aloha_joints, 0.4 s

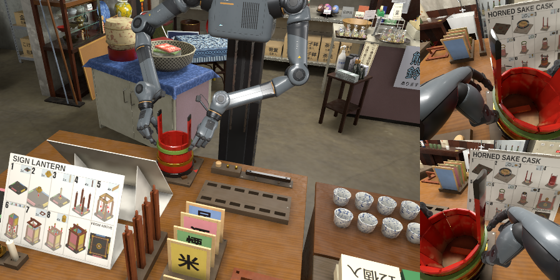R joints 4 62 -57 95 6 -11 96, 462 -252 147, -1 50 -86, 98 -14 -10, 27, tips 13 18 123, 26 78 125, 6 45 65, -13 42 58. L joints 17 18 -70 84 -15 -49 109, 455 -85 148, 1 -47 -88, -97 -21 10, 26, tips 14 -19 123, 26 -79 125, 6 -44 67, -13 -41 60. Torso joints 938. Base. Camera 1661 328 938, -82 -23 -51, -29 96 4
[0.289, 0.311, -1.221, 1.463, -0.259, -0.853, 1.910, 0.27, 0.014, -0.019, 0.123, 0.026, -0.079, 0.125, 0.006, -0.044, 0.067, -0.013, -0.041, 0.060, 0.078, 1.078, -0.987, 1.653, 0.112, -0.192, 1.667, 0.28, 0.013, 0.018, 0.123, 0.026, 0.078, 0.125, 0.006, 0.045, 0.065, -0.013, 0.042, 0.058, 0.938, 0.000, 0.000, 0.000]

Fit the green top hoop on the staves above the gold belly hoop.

[0.291, 0.286, -1.225, 1.409, -0.271, -0.808, 1.920, 0.11, 0.017, -0.022, 0.123, 0.025, -0.074, 0.125, 0.006, -0.044, 0.067, -0.013, -0.041, 0.060, 0.085, 1.036, -0.993, 1.609, 0.108, -0.170, 1.651, 0.13, 0.017, 0.022, 0.123, 0.025, 0.072, 0.125, 0.006, 0.045, 0.066, -0.013, 0.042, 0.058, 0.938, 0.000, 0.000, 0.000]
